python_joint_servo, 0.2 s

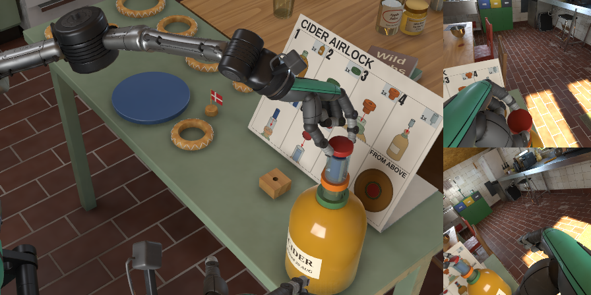R joints 35 44 38 122 70 -92 68, 481 -377 383, 51 74 -44, 82 -57 0, 96, tips 15 -12 123, 21 106 124, 4 106 125, -13 107 122, -28 104 102. L joints 116 -2 -82 50 65 -65 89, 706 -138 334, 21 -53 -82, -94 -35 -1, 19, tips 15 -26 123, 15 -75 125, 6 -45 63, -10 -43 56, -22 -42 51. Torso joints 176. Camera 306 -824 1061, 20 69 -69, 96 -29 0
right.servo_j([0.603, 0.765, 0.671, 2.126, 1.220, -1.605, 1.178])
right.gripper.move(0.096)
right.move_thumb(0.015, -0.012, 0.123)
right.move_index(0.021, 0.106, 0.124)
right.move_middle(0.004, 0.106, 0.125)
right.move_ring(-0.013, 0.107, 0.122)
right.move_little(-0.028, 0.104, 0.102)
left.servo_j([2.021, -0.040, -1.427, 0.870, 1.133, -1.131, 1.555])
left.gripper.move(0.019)
left.move_thumb(0.015, -0.026, 0.123)
left.move_index(0.015, -0.075, 0.125)
left.move_middle(0.006, -0.045, 0.063)
left.move_ring(-0.010, -0.043, 0.056)
left.move_little(-0.022, -0.042, 0.051)
torso.move(0.176)

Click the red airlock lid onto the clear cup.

left.servo_j([2.030, -0.031, -1.464, 0.886, 1.158, -1.114, 1.573])
left.gripper.move(0.004)
left.move_thumb(0.021, -0.069, 0.102)
left.move_index(0.023, -0.024, 0.099)
left.move_middle(0.007, -0.045, 0.063)
left.move_ring(-0.011, -0.043, 0.055)
left.move_little(-0.021, -0.041, 0.051)
